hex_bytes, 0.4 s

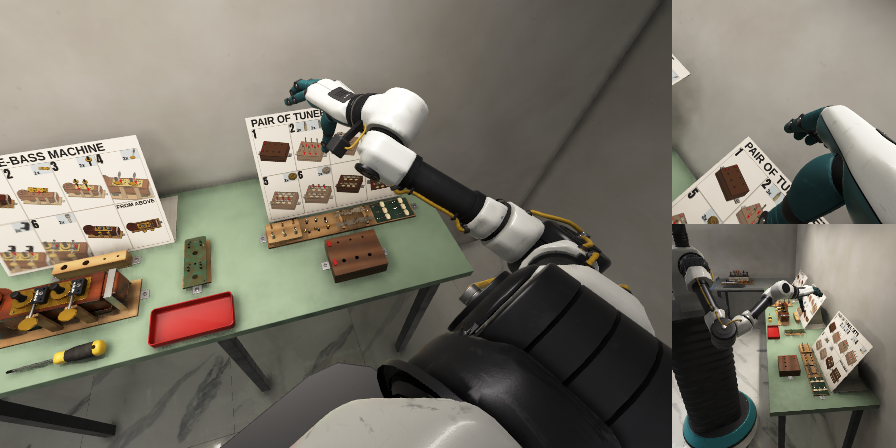R -56 377 556, -41 81 42, -59 -59 56, 96, tips 15 -12 123, 21 106 124, 4 106 125, -13 107 122, -28 104 102. Base. Head -38 52. Camera 747, 0 78 62, 100 0 0

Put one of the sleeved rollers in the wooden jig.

7C855BA81989750A00000800800800800800800800800800800800800800800800800800800800800
